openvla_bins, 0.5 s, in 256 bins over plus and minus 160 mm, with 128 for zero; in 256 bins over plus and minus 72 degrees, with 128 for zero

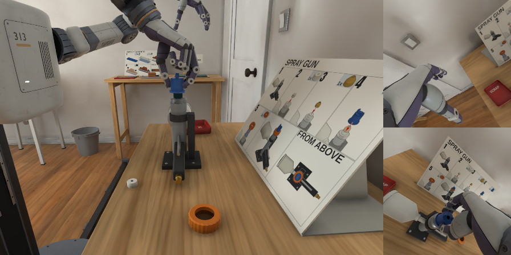R -35 -110 538, 1 95 31, 100 -2 3, 25, tips 15 26 124, 24 65 126, 6 66 125, -10 40 61, -21 40 55. L -1 -385 848, 1 95 31, -100 2 -3, 96, tips 15 12 123, 21 -106 124, 4 -106 125, -13 -107 122, -28 -104 102. Camera 276, -1 -95 -31

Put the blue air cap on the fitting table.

125 120 98 128 128 128 27 128 127 128 128 128 128 128 128 128 128 129 127 128 129 126 128 128 128 128 128 128 255 128 128 128 128 128 128 128 128 128 128 128 128 128 128 128
